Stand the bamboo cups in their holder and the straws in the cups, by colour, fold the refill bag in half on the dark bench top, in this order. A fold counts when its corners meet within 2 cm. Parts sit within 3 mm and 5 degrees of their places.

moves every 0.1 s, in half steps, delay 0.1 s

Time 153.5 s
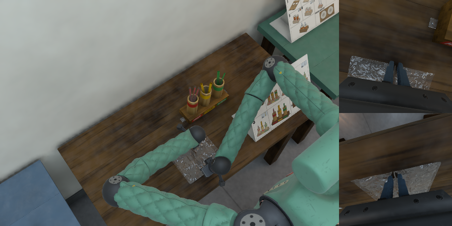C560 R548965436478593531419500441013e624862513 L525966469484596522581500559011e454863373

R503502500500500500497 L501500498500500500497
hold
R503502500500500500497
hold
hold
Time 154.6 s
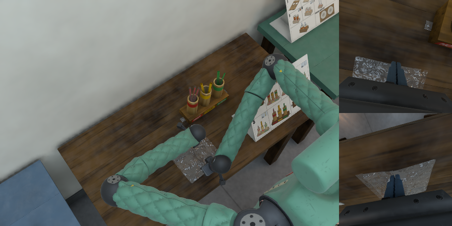C560 R548960437480593531419502441002e624859514 L525960469486596523581498559002e453861372

R520426510521500473500 L520428510520500475500e477484457
R521434512522500469500 L523436513520500470500
R523442516523502467500 L526442515523500467500
R527448518523502467500 L531448519523500467500
R533452520523500467500 L531452522523500470500
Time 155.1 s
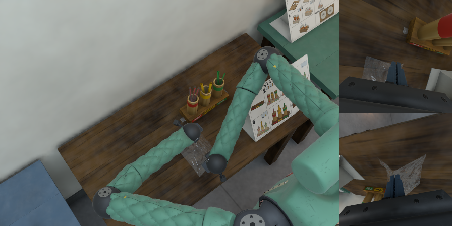C560 R553943440503588548424533444002e612845512 L531943473510591541576466556002e447858360

R534454521523500467500 L534456521523502470500e496514469
R533456520524500468500e439436478 L534458521523500467500e498514473
R527462518523502470500e415412462 L528462519522500469500
R504484501519502472500e405428449 L504486498520500475500
R479510481514500478500e397462430 L479512481516500479500
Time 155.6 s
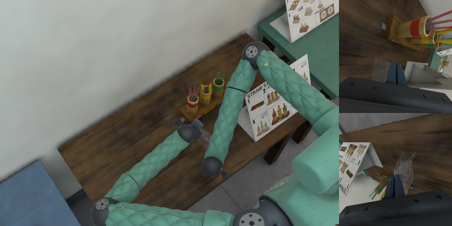C560 R560933446525572565437563454002e596830507 L538933478533575558562437546002e446862350

R456532466510500487500e402488427 L457532467510500487500
R445542460e427516438 L447542461
R443548459 L445552457501500498500
R448550460 L448552460
R449556461 L451556459e492482471
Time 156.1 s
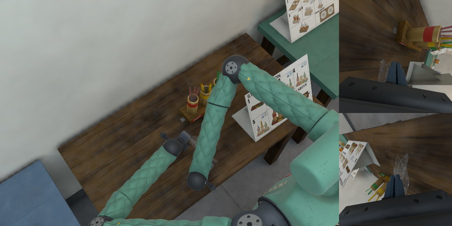C560 R547943436532565569443571459002e574829489 L525944469539568562557429542002e443863335

R449560461 L451558462
R456556466e476564459 L456556466
R462554471e487568467 L463554469
R472544478e490560470 L473544476
R482530484e490536474 L484530485
